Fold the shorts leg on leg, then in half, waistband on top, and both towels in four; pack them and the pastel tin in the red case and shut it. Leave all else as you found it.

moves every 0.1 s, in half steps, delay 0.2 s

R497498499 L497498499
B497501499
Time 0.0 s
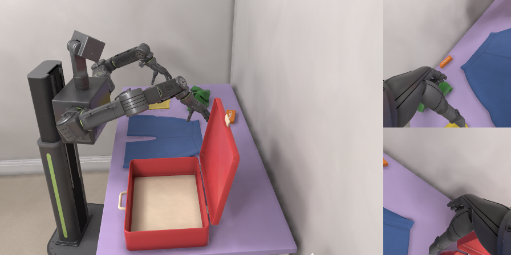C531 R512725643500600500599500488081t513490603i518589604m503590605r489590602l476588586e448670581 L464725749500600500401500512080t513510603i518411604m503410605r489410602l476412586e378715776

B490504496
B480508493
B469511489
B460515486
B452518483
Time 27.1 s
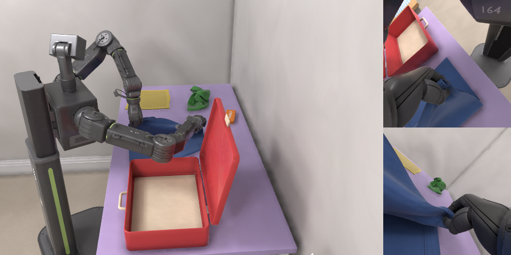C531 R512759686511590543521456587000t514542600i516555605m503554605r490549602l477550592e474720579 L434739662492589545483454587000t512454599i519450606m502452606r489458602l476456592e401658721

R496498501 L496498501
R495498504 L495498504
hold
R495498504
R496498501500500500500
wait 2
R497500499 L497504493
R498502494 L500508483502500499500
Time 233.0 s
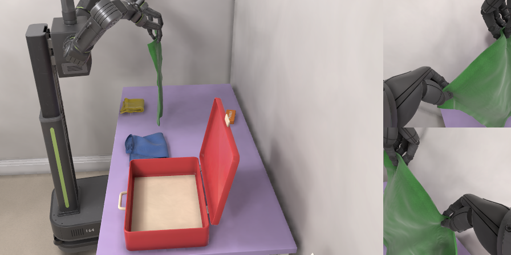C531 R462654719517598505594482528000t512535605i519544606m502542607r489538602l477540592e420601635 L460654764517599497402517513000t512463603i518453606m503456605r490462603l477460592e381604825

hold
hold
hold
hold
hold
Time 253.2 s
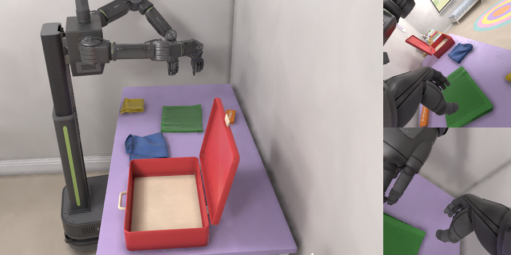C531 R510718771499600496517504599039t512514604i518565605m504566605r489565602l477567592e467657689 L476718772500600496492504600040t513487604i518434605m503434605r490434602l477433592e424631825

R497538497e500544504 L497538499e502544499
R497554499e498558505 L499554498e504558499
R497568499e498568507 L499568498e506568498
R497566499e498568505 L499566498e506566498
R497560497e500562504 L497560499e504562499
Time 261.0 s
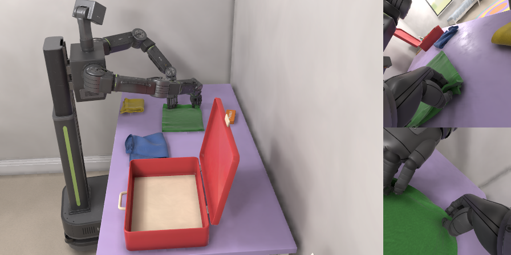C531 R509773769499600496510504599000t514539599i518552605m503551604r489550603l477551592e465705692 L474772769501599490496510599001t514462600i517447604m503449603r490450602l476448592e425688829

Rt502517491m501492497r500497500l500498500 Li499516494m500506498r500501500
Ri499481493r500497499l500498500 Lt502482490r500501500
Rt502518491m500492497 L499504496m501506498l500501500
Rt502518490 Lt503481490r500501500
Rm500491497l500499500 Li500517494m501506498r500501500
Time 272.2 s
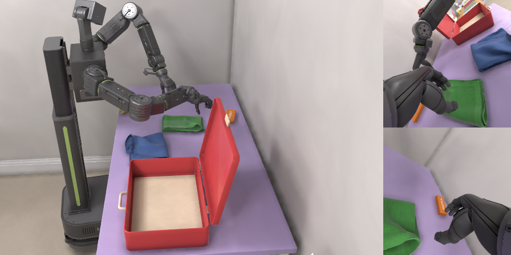C531 R521742706517597516572477566050t513508605i517571605m503571605r489572602l477574592e451697627 L473735731506600492436510576034t513484604i518437605m503437605r489436602l477435592e423636789

R538504554498548505500t500496500i500505500m500504500r500504500l500504499 L501494579499458496500t500501500e482506569
R538508554498546505500t500497500i500503500r500503500 L501496579499458498500t500501500l500499500e482510569
R537510554498544505500t500496500i500504500m500504500r500504500l500506498 L502496575499460498500t500501500e483514565
R537514554498542505500t500496500r500503500 L502496570499462498500t500501500i500499500m500499500r500499500l500499500e483514560
R534516553498540505500t500496500i500503500m500503500r500504500l500504498 L500498566499464496500e483516554
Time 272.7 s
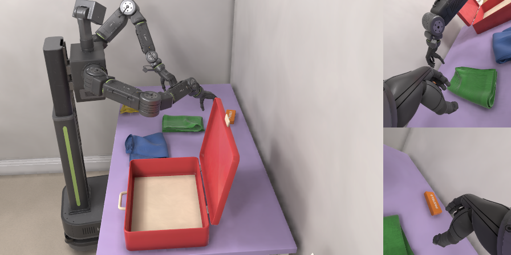C531 R530743716517598509590481540061t513503605i517577606m503576605r489577602l477577591e460700641 L474733746511599493417514554036t513485604i518436605m503436605r489436602l477434592e419637803

R533516551498538505500t500497500i500503500m500503500r500503500l500503499 L501498562499466496500t500501500e485516549
R530516548497534503500t500498500i500503500m500503500r500503500 L501498558499470496500e485516545
R529516547497532503500t500497500i500503500m500503500r500503500l499504498 L502496553499472498500r500499500l500499500e488514539
R525516542497528503500t500498500 L501498547499474498500e488514535
R523516536499526503500t500498500i500501500m500502500 L502498542499478498500e490514530
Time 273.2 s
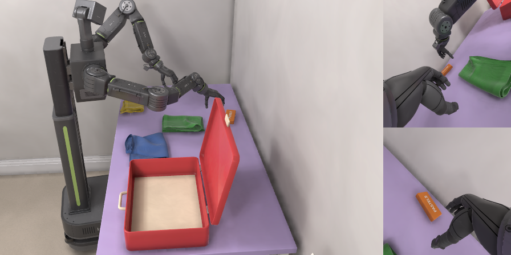C531 R537746726515599503598485515072t512497605i518582606m503581605r489582602l477581589e466702659 L475733760515599495407516532038t512486604i518435605m503435606r489435602l477433592e416640813

R519514531499522503500 L501498536499480498500e492514524
R517512526499518503500 L500498528501484497500e495510519
R509506518 L498500518
R504502509500506500500 L499500509
L499500503500498500500
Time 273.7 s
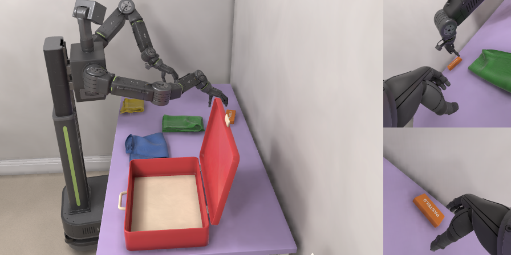C531 R542749733512599500599488499076t512495605i518583606m503584605r489584602l477581589e467703672 L476733768517599496403517518038t512486604i518435605m503435606r489434602l477432592e414642819

hold
L497498499
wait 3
R499500496l500502499 L499498498
hold
hold
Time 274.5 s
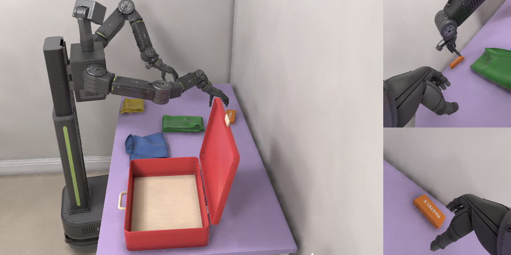C531 R542750734512599500599488497076t512495605i518583606m503584605r489584602l477582589e467703673 L476733768517598497403517517038t512486604i518435605m503435606r489434602l477432592e413642819

L499500498
hold
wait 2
L497498499 B504500500
B514500500
B526500500
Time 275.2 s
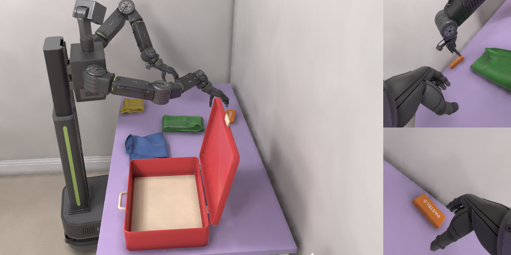C531 R542750733512599500599488497076t512495605i518583606m503584605r489584602l477583589e468703673 L476733768517598497403517517038t512486604i518435605m503435606r489434602l477432592e414642819

B533500501
B532500501
B524500500
hold
hold
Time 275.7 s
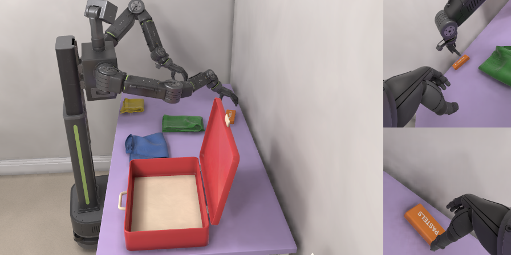C531 R558751737512599499599488497076t512495605i518583606m503584605r489584602l477583589e482703677 L492734772516599497403517516038t512486604i518435605m503435606r489434602l477432592e428642822

hold
hold
hold
R504504500
hold
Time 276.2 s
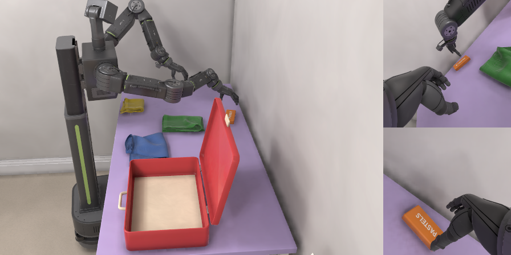C531 R557750737512599500599488497076t512495605i518583606m503584605r489584602l477583589e482703677 L490733772517598497403517517038t512486604i518435605m503435606r489434602l477432592e428642822

hold
hold
hold
hold
R501506502500502500500
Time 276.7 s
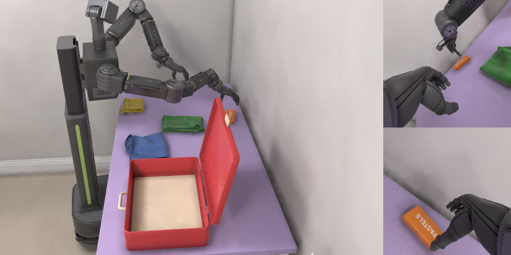C531 R557750737512599500599488497076t512495605i518583606m503584605r489584602l477583589e482703677 L490733772517598497403517517038t512486604i518435605m503435606r489434602l477432592e428642822

R503512503501506502500
R507520506501508504500
R508526510500512504500
R509534512500514504500
R511540511500516504500
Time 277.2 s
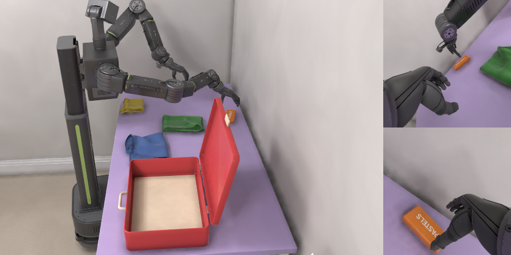C531 R558753738510599500599490493076t512495605i518583606m503584605r489584602l477583589e482704680 L491733772517598497403517517038t512486604i518435605m503435606r489434602l477432592e428642822

R510544509500518506500
R509546507500518506500
R506546504t500501500
R503546503m500499500
R502542499t500505501i500498500m500498500
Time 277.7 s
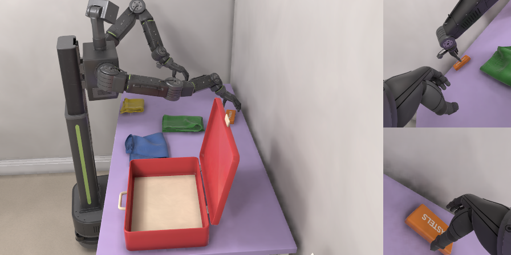C531 R560762740506600499598494482076t512495605i518583606m503584605r489584602l477583589e480707692 L491733772517598497403517517038t512486604i518435605m503435606r489434602l477432592e428642822

R502538499t500501500i500499500m500499500l500501500
R499534498t500499500
R497526499t500498499
R497516499
hold
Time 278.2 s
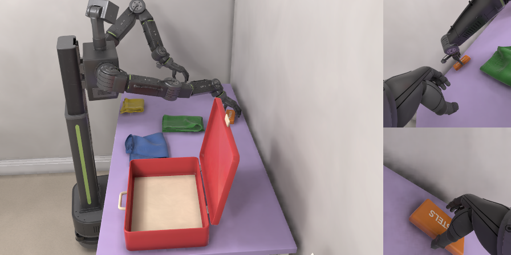C531 R561770740506600498598494481073t512496605i518582606m503582605r489584602l477583588e477710698 L491733772517598497403517517038t512486604i518435605m503435606r489434602l477432592e428642822

hold
hold
hold
R493496498502502499500t500506500i500496500m500495500r500496500l500498501
hold
Rt500506500i500496500m500495500r500496500l500498501
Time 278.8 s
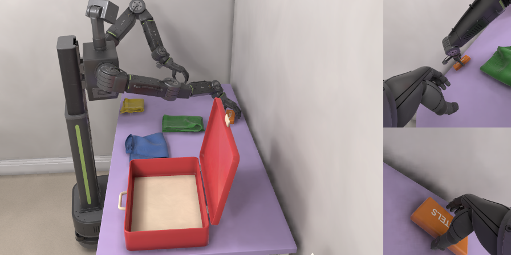C531 R561771740506600499598494481071t513497604i517581606m503581605r489583602l477583588e477711699 L491733772517598497403517517038t512486604i518435605m503435606r489434602l477432592e428642822

Rt500505500i500496500m500495500r500496500l500497501
Rt500506500i500496500m500495500r500496500l500497501
Rt500501500i500496500m500495500r500495500l500498501
Rt500499500i500496500m500495500r500495500l500495502
Ri500496500m500495500r500495500l500491502
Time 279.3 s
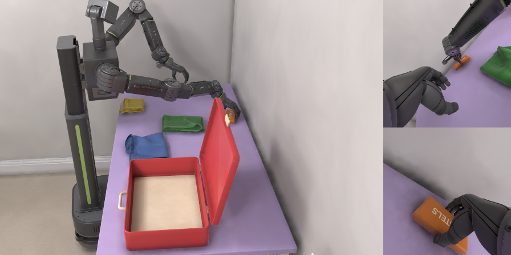C531 R561771740506600499598494480056t513505604i517574606m503573605r489576602l477579590e477711698 L491733772517598497403517517038t512486604i518435605m503435606r489434602l477432592e428642822

Ri500496500m500495500r500495500
Ri500496500m500501500r500495500l500496500
R495496498i500496500r500495500l500497499
Ri500496500r500495500l500497500
Rt500506501i500499500m500498500r500499500l500497500
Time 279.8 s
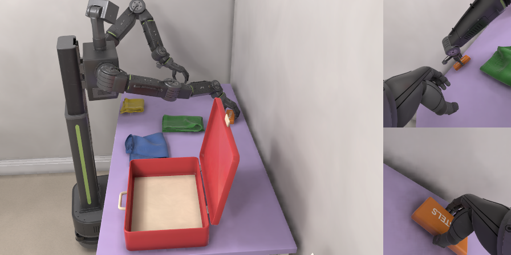C531 R561771740506600499598494480054t513503604i517569606m503570605r489568602l477569592e477711698 L491733772517598497403517517038t512486604i518435605m503435606r489434602l477432592e428642822

Rt500514500i500496499m500496499r500499500
Rt501521499i500493499m500494499r500498499
Ri500491499
Rt500519498i500489499m500495500l500499500
R495490498r501497500 Lt500501500i500499500m500499500
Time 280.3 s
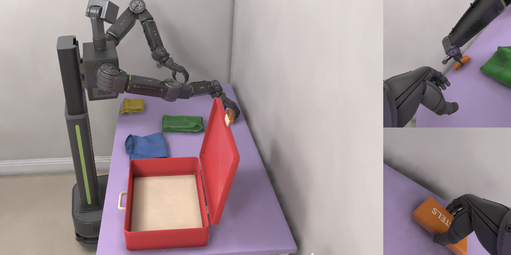C531 R561771740506600499598494480050t513505605i517568605m503569605r489568602l477566592e477711698 L491733772517598497403517517038t512486604i518435605m503435606r489434602l477432592e428642822

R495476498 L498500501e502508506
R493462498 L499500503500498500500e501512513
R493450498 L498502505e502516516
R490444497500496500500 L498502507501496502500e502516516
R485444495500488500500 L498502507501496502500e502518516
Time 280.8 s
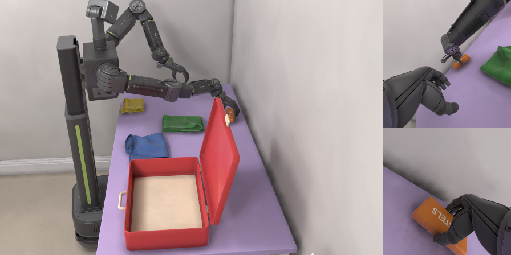C531 R560766740506600499598494480050t513505605i518568605m503568605r490568602l477565592e479709694 L491733772517599497403517516040t512487604i518434605m503434606r489434602l477432592e428644824

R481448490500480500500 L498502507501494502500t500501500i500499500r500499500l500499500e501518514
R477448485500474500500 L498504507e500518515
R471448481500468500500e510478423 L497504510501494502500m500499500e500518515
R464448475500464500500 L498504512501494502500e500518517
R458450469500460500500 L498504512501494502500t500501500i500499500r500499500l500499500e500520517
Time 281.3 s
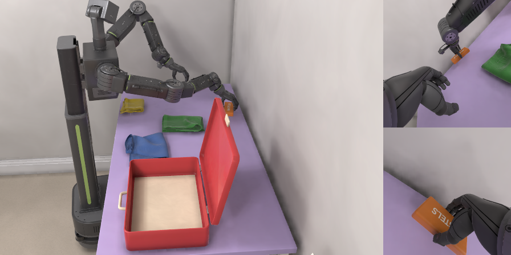C531 R557756739507600500600493493050t513505605i518568605m503568605r490568602l477565592e481706682 L491734774516599498402516513041t512488604i518434605m503434606r489433602l477431592e428647827

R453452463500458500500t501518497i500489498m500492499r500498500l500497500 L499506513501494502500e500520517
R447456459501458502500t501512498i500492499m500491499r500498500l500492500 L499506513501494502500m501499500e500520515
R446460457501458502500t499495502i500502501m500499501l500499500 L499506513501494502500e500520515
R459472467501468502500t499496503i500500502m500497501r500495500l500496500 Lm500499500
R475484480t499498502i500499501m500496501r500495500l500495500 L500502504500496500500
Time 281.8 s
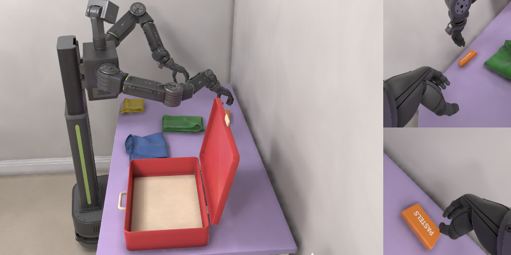C531 R548746732507600502597493521015t514528603i517554604m503558604r490564602l477560592e480702662 L491735777514599499401514509043t512488604i518433605m504433606r489432602l477431592e427651831

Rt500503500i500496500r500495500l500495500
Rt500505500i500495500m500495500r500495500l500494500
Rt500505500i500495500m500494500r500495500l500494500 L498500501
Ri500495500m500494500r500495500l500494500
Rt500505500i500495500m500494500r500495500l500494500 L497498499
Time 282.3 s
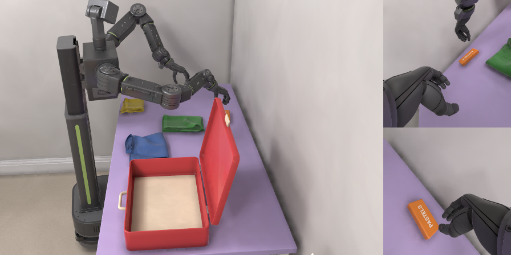C531 R545745729506600502595493529010t513528605i517550605m503552606r490556602l476553592e479701657 L491736777514599499401514507043t512489604i518433605m503432606r489432602l477431592e427652831

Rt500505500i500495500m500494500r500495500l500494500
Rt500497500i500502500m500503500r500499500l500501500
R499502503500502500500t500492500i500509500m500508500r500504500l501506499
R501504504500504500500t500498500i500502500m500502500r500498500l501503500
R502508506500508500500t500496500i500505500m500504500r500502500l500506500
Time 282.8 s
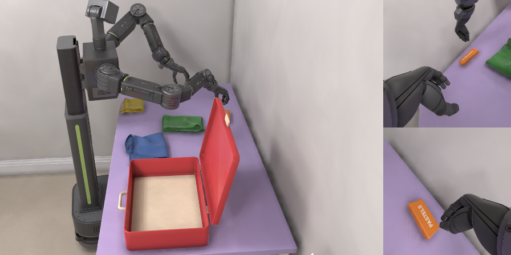C531 R545745729506600502595493529008t513529605i517549605m503550606r490552602l477549592e479701657 L491736777514599499401514507043t512489604i518433605m503432606r489432602l477431592e427652831

R505512507500510500500t500498500i500502500m500502500r500501500l500504500
R506516509500510500500t500492500i500508500m500508500r500508500l500507500
R506518509500512500500t500499500i500501500m500501500r500501500l500502500
R506520510499514503500t500495500i500505500m500505500r500505500l500506500
R507520512499516503500t500499500i500501500m500501500r500501500l500502500
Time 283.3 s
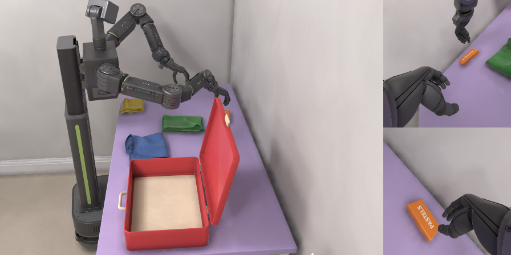C531 R547747731506600502597494523021t513523605i517556606m503556606r490557602l477557592e480702660 L491736777514599499401514507043t512489604i518433605m503432606r489432602l477431592e427652831

R510522513499516503500t500493500i500507500m500507500r500507500l500507500
R508524514500518500500t500499500i500501500m500501500r500501500l500501500
R508524514500518500500t500494500i500506500m500505500r500505500l500505500
R510524513500518500500t500499500i500501500m500500499r500501500l500501500
R510524513499518503500t500494500i500506500m500506500r500506500l500506500
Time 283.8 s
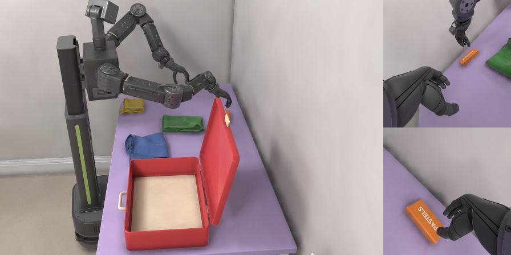C531 R549752734505600501599495512029t513519605i518560606m503561606r490561602l477562592e481704667 L491736777514599499401514507043t512489604i518433605m503432606r489432602l477431592e427652831

R510524513499516503500t500499500i500501500m500501500r500501500l500501500
R509522512499516503500t500494500i500506500m500506500r500505500l500506500
R507520512500514500500t500499500i500501500m500501500r500501500l500501500
R506516509500514500500t500494500i500506500m500506500r500506500l500506500
R506514509500512500500t500498500i500501500m500501500r500501500l500502500
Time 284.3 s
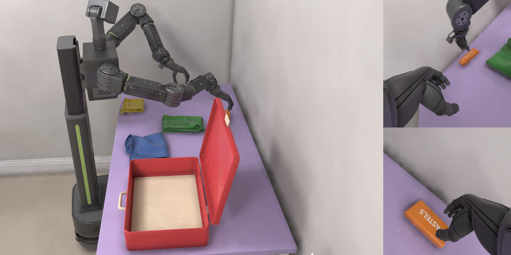C531 R551757736503600500600497500041t513513605i518566606m503566605r490566602l476569592e481707675 L491736777514599499401514507043t512489604i518433605m503432606r489432602l477431592e427652831

R505512507500510500500t500493500i500506500m500506500r500506500l500506499
R504512505500508500500t500489500i500510500m500510500r500510500l501506498
R505518507t500486500i500513500m500514500r500514500l501509497
R505526507
R502532506i500504499
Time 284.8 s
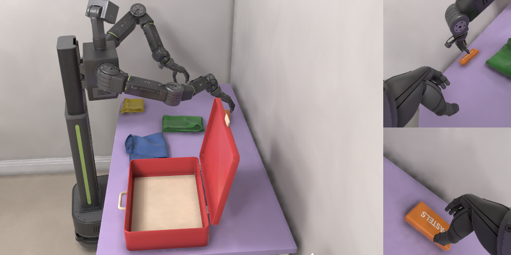C531 R552760738502600500600498493065t512500605i518578606m503578606r490578603l477578590e481708679 L491736777514599499401514507043t512489604i518433605m503432606r489432602l477431592e427652831

R501534504l500502499
R501532502
R500530500
R497528499
R497524499
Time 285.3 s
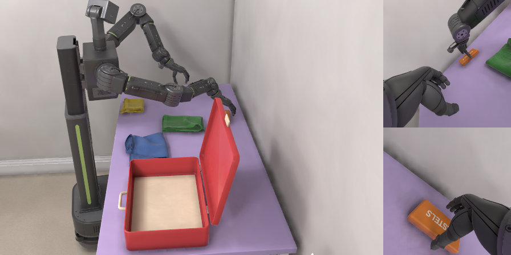C531 R553767739502600500600498493074t512495605i518582605m503583606r490583603l477582589e480711683 L491736777514599499401514507043t512489604i518433605m503432606r489432602l477431592e427652831

R497518499
R497514499
R497512499
hold
R499504498
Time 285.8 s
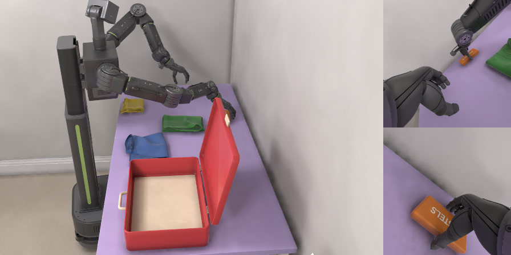C531 R553771739502600500600498493074t512495605i518582605m503583606r490583603l477582589e479713684 L491736778514599499401514507043t512489604i518433605m503432606r489432602l477431592e427652831

hold
hold
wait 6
Rt500503500i500494501m500496500r500496500l500487503
hold
Rt500503500i500495500m500496500r500496500l500489502
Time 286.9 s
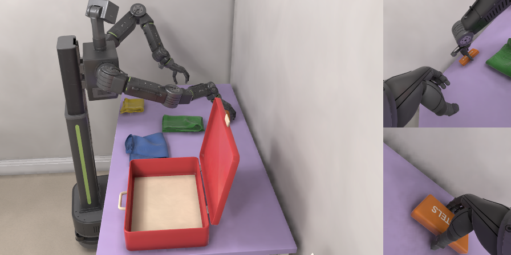C531 R553772739502600500600498493074t512496605i518582605m503583606r490583603l477581589e479713684 L491736777514599499401514507043t512489604i518433605m503432606r489432602l477431592e427652831

Rt500503500i500497500m500495500r500496500l500493501
Ri500497500m500495500r500496500l500497500
Rt500502500i500496500m500495500r500496500l500501500
Rt500502500m500495500r500496500l500502500
Ri500497500m500495500r500496500
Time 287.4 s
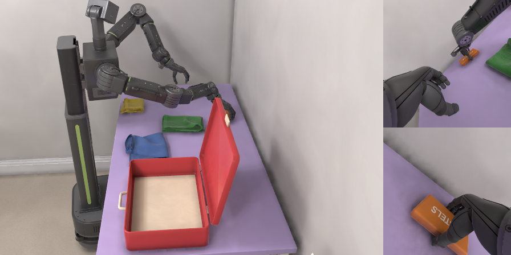C531 R553772739502600500600498493061t513501605i518574606m503575606r490576602l477567592e479713684 L491736777514599499401514507043t512489604i518433605m503432606r489432602l477431592e427652831

Rt500502500i500496500m500495500r500496500
R496496500m500495500r500495500
R495494498t500502500i500496500m500495500r500496500
R495490498t500497500i500496500m500499500r500495500
R497486497i500495500r500495500
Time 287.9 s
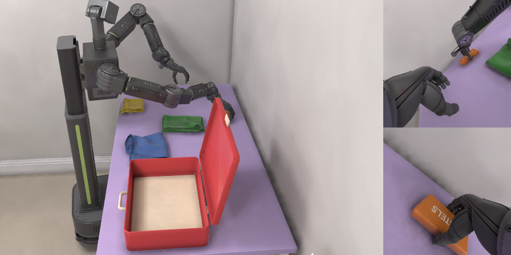C531 R553772739502600500600498493053t513502605i518569606m503568606r490569602l477569592e479713684 L491736778514599499401514507043t512489604i518433605m503432606r489432602l477431592e427652831

R497480499t500503500i500499499m500498499r500494500e507482502
R497478499t500514500i500495499m500495499e507484502
R499476498t501524499i500491499m500493499r500497499
R499476498501500502500t501525498i500488498r500495499l500499500
R497480499t500525498i500487498m500493499
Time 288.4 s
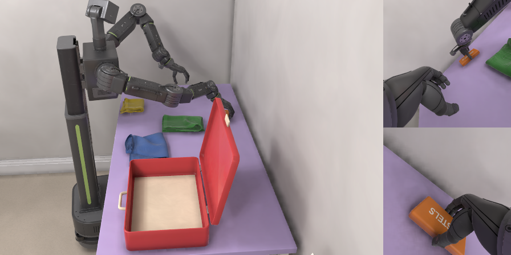C531 R553769739503600500600497493051t513502605i518566605m503565605r490564603l477569592e480711683 L491736777514599499401514507043t512489604i518433605m503432606r489432602l477431592e427652831

Rm501492498r500495499
Rl500499500
Rt499524498
hold
hold
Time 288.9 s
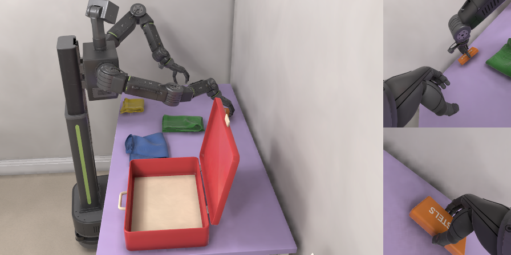C531 R553767739502600500600498493050t514503605i518565605m504565605r489564602l477567592e480710683 L491736777514599499401514507043t512489604i518433605m503432606r489432602l477431592e427652831

R497500499
R499504498
R499510498499500498500
R499512498
R497514499
R497512499t498525497m500493498l500499500
R497512499
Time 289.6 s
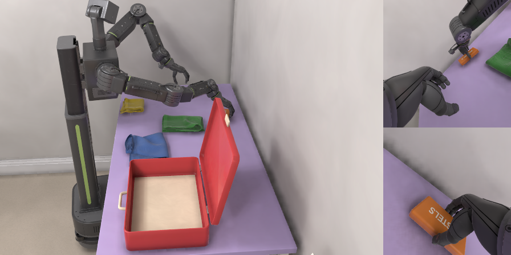C531 R553769739502600500600498493050t514503605i518565605m504565605r489564602l477567592e480711683 L491736777514599499401514507043t512489604i518433605m503432606r489432602l477431592e427652831

R497510499
R497508499
R497508499
R497496499
hold
